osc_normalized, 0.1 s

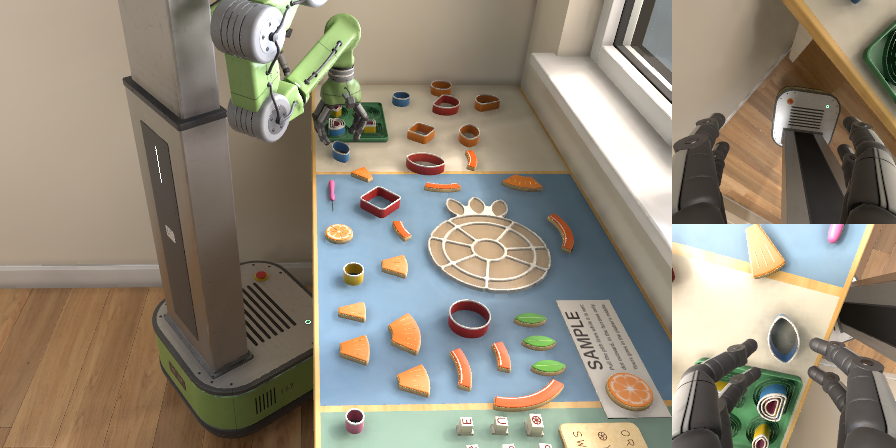R 233 -143 55, 0 1 -100, -93 36 0, 57, tips 19 -37 147, 18 37 147, -18 36 147, -18 -36 147. L 238 185 68, 0 0 -100, 11 -99 0, 126, tips 18 74 147, 18 -74 147, -18 -74 147, -18 74 147. Base. Camera -647 -1240 825, 50 63 -60, 79 -61 2

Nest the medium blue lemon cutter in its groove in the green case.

[-0.011, -0.016, -0.014, -0.003, 0.001, 0.023, 0.09, 0.000, 0.000, 0.000, 0.000, 0.000, 0.000, 0.000, 0.000, 0.000, 0.000, 0.000, 0.000, 0.000, 0.000, 0.000, 0.000, 0.000, 0.000, -1.00, 0.000, 0.000, 0.000, 0.000, 0.000, 0.000, 0.000, 0.000, 0.000, 0.000, 0.000, 0.000, 0.000, 0.000, 0.000]
